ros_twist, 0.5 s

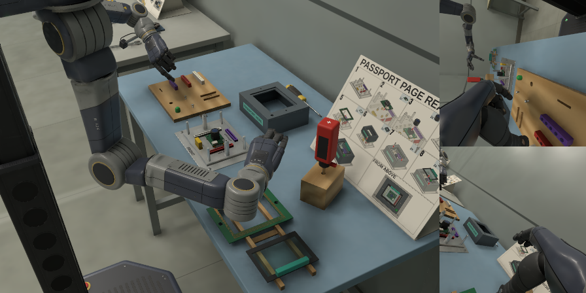R 422 -310 149, 48 47 -74, 53 52 67, 96, tips 15 -12 123, 21 106 124, 4 106 125, -13 107 122, -28 104 102. L 430 346 92, 56 -25 -79, 40 91 -1, 50, tips 15 -2 124, 15 -92 125, 6 -43 75, -10 -40 67, -21 -39 60. Base. Camera -24 -1082 845, 32 74 -59, 90 -43 -6

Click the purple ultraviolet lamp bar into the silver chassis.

right_twist: {linear: {x: 0.000, y: 0.000, z: 0.000}, angular: {x: 0.00, y: 0.00, z: 0.00}}
right_gripper: {position: 0.096}
right_thumb: {thumb_x: 0.000, thumb_y: 0.000, thumb_z: 0.000}
right_index: {index_x: 0.000, index_y: 0.000, index_z: 0.000}
right_middle: {middle_x: 0.000, middle_y: 0.000, middle_z: 0.000}
right_ring: {ring_x: 0.000, ring_y: 0.000, ring_z: 0.000}
right_little: {little_x: 0.000, little_y: 0.000, little_z: 0.000}
left_twist: {linear: {x: 0.007, y: 0.076, z: -0.055}, angular: {x: -0.02, y: -0.14, z: 0.75}}
left_gripper: {position: 0.050}
left_thumb: {thumb_x: 0.000, thumb_y: 0.000, thumb_z: 0.000}
left_index: {index_x: 0.000, index_y: 0.000, index_z: 0.000}
left_middle: {middle_x: 0.000, middle_y: 0.000, middle_z: 0.000}
left_ring: {ring_x: 0.000, ring_y: 0.000, ring_z: 0.000}
left_little: {little_x: 0.000, little_y: 0.000, little_z: 0.000}
cmd_vel: {linear: {x: 0.000, y: 0.000}, angular: {z: 0.000}}
